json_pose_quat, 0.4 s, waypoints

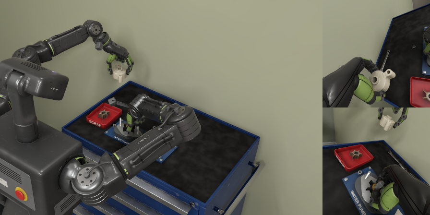R 511 -2 1002, -9 16 -98, 87 49 0, 9, tips 17 30 105, 18 65 107, 7 44 75, -10 40 66, -21 39 60. L 667 168 1126, 0 -1 -100, -69 73 -1, 54, tips 15 -13 124, 23 -81 125, 6 -82 125, -10 -43 56, -22 -42 51. Base. Camera -595 -804 2111, 69 41 -59, 55 -84 6
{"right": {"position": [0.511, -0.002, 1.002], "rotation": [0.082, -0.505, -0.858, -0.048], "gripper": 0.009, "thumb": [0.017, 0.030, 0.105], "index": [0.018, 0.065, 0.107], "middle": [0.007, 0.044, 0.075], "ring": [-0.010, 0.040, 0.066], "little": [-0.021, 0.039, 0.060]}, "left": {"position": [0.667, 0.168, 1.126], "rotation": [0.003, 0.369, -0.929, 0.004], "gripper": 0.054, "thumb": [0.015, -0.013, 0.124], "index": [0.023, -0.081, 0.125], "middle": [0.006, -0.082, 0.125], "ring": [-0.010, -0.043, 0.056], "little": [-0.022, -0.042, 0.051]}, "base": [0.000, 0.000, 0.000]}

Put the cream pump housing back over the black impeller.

{"right": {"position": [0.510, -0.009, 1.035], "rotation": [0.082, -0.506, -0.858, -0.042], "gripper": 0.026, "thumb": [0.016, 0.019, 0.107], "index": [0.016, 0.073, 0.108], "middle": [0.006, 0.044, 0.075]}, "left": {"position": [0.641, 0.140, 1.119], "rotation": [0.005, 0.430, -0.903, 0.004], "gripper": 0.039, "thumb": [0.016, -0.035, 0.120], "index": [0.022, -0.070, 0.124], "middle": [0.007, -0.070, 0.123], "ring": [-0.011, -0.042, 0.056], "little": [-0.021, -0.041, 0.052]}}
